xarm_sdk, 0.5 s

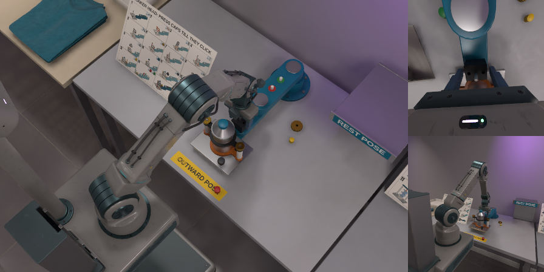R 569 -37 110, 0 -1 -100, 1 -100 1, 63. Base. Camera -85 -522 1555, 32 33 -89, 68 -73 -3
arm.set_servo_cartesian([568.6, -37.3, 109.6, 179.5, 0.0, 0.4])
arm.set_gripper_position(483)
base.move(0.0, 0.0, 0.0)

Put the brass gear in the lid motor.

arm.set_servo_cartesian([569.4, -37.9, 151.8, 179.6, 0.5, 0.4])
